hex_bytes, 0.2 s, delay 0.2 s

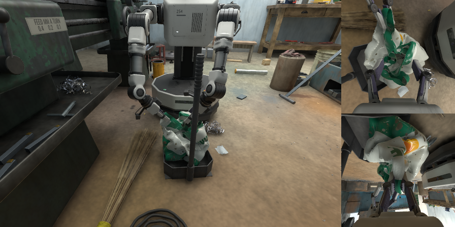R -23 483 755, 62 77 18, -28 0 96, 13. L 100 464 746, -45 83 34, 34 -20 92, 70. Camera 733, 0 52 86, 100 0 0

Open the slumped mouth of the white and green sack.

800800800800800800FFF82385083E72982D7EF455
